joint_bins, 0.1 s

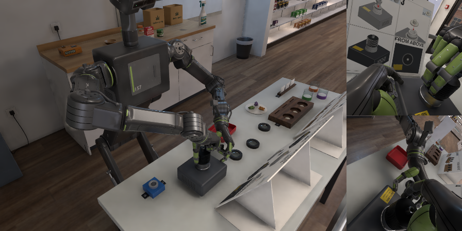R joints 102 31 -114 91 -46 50 120, 456 -43 128, -1 0 -100, -17 99 0, 65, tips 15 6 125, 24 87 126, 7 87 126, -10 40 66, -21 39 59. L joints 25 42 -47 114 43 -33 73, 456 27 76, 0 -85 -53, -100 1 -1, 40, tips 14 -11 119, 15 -88 122, 6 -43 74, -10 -40 66, -21 -39 60. Torso joints 449. Base. Camera 870 -567 734, -61 57 -55, 70 72 -3

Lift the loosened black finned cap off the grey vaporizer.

128 128 128 129 128 128 128 173 128 128 128 128 128 128 128 128 128 128 128 128 128 128 128 128 128 128 128 128 128 128 105 128 128 128 128 128 128 128 128 128 128 128 128 128 128 128 128 128 128 128
